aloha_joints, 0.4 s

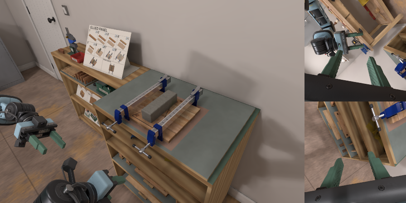R joints 145 53 -79 134 81 -86 0, 481 -169 108, 59 16 -79, 80 -18 57, 53. L joints 137 62 -86 128 -34 28 168, 428 59 163, 6 -97 -22, 83 17 -53, 53. Torso joints 244. Base. Camera 387 -445 612, 56 56 -61, 67 -74 -6
[2.384, 1.078, -1.497, 2.240, -0.597, 0.480, 2.926, 0.48, 2.535, 0.922, -1.383, 2.341, 1.412, -1.497, 0.006, 0.48, 0.244, 0.000, 0.000, 0.000]

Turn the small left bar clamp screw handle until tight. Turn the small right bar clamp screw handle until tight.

[2.659, 1.118, -1.987, 2.368, -0.326, -0.193, 2.884, 0.48, 2.532, 0.826, -1.548, 2.379, 1.070, -1.473, -0.569, 0.48, 0.244, 0.000, 0.000, 0.000]
